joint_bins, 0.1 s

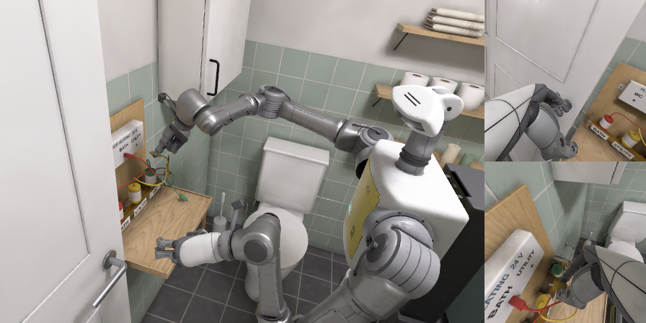R joints 88 39 -71 93 68 -96 172, 764 -66 241, 46 43 -78, 7 -89 -45, 2, tips 16 37 135, 20 61 136, 7 48 68, -11 47 60. L joints 19 8 -10 144 -7 -100 83, 565 221 201, 63 -53 -57, -65 -76 0, 58, tips 13 -14 134, 26 -88 135, 7 -88 135, -11 -44 71. Torso joints 735. Base. Camera 340 728 790, 15 -84 -53, -96 -25 13

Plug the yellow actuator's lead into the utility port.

123 121 139 118 118 124 124 0 128 128 128 128 128 128 128 128 128 128 128 128 127 128 128 128 128 129 128 142 128 128 128 128 128 128 128 128 128 128 128 128 129 128 128 128
